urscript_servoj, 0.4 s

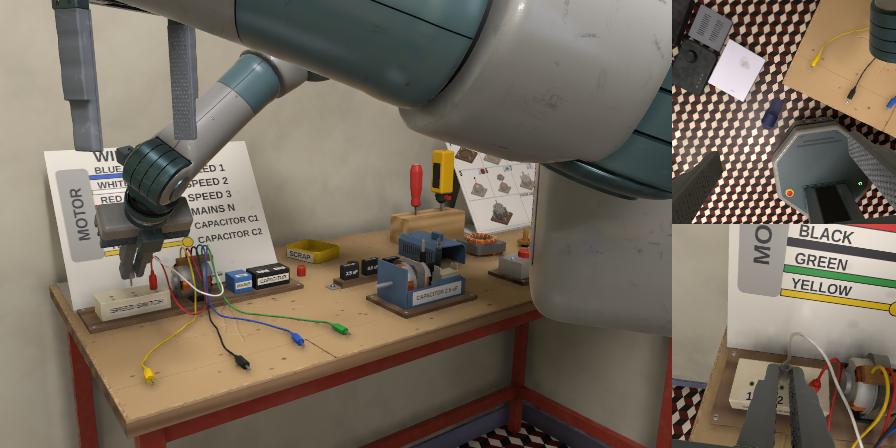R joints 102 8 -127 89 -119 77 -54, 765 -109 886, 59 -40 -70, -56 -83 0, 12. L joints 110 36 -81 113 -66 102 -99, 500 148 1133, 0 0 -100, 0 -100 0, 128. Torso joints 663. Base. Camera 100 611 1174, 37 -90 -22, -92 -38 0
servoj([1.7862, 0.1311, -2.2108, 1.5501, -2.0761, 1.3431, -0.9501]) # right
rq_move(232) # right
servoj([1.9273, 0.6262, -1.4193, 1.9663, -1.1605, 1.7811, -1.7345]) # left
rq_move(0) # left
set_torso([0.663])
set_base([0.000, 0.000, 0.0000])

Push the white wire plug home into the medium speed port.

servoj([1.7848, 0.1361, -2.2130, 1.5546, -2.0792, 1.3415, -0.9479]) # right
rq_move(255) # right
set_base([0.000, 0.000, 0.0002])
